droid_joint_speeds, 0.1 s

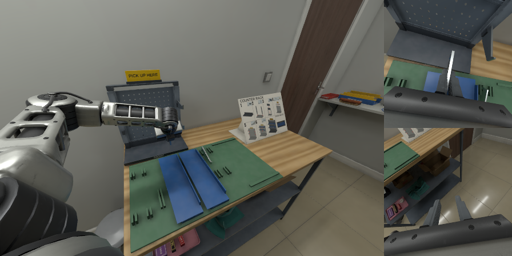R joints 23 107 -59 119 141 -6 122, 392 -394 125, 67 32 -67, 42 -91 0, 35. L joints 103 71 -115 107 -128 78 101, 480 452 157, 37 48 -80, 83 -55 5, 6. Torso joints 468. Base. Head 35 30. Camera 114 52 517, 71 50 -50, 57 -82 0

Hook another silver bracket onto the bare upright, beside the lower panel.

[0.01, 0.00, -0.01, 0.00, 0.00, 0.00, 0.00, 0.68, 0.20, 0.93, 0.17, 0.25, 0.06, 0.00, -0.83, 1.00, 0.000, 0.000, 0.000, 0.00, 0.00, 0.00]
